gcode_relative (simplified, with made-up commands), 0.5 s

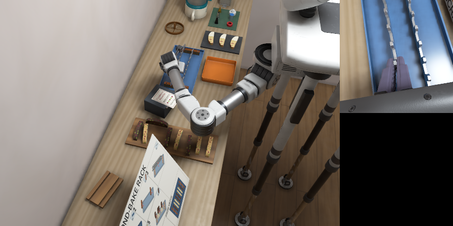R 643 -161 914, -5 -59 -81, -100 7 1, 5. Base. Camera 465 1083 2107, 10 -62 -77, -98 -18 2

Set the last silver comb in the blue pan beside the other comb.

G91 G1 X0.1 Y0.1 Z-10.5 A0.0 B0.0 C0.0 S0.0
